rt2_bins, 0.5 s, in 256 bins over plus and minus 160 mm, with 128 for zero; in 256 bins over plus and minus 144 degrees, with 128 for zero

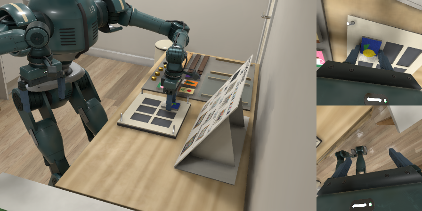R 327 -302 975, 0 -1 -100, 0 -100 1, 110. L 453 179 828, 0 1 -100, 39 -92 0, 54. Base. Camera 1136 -782 1504, -53 68 -51, 76 64 7

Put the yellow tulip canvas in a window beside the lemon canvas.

0 128 128 128 128 128 128 0 119 165 174 128 128 128 110 128 128 128
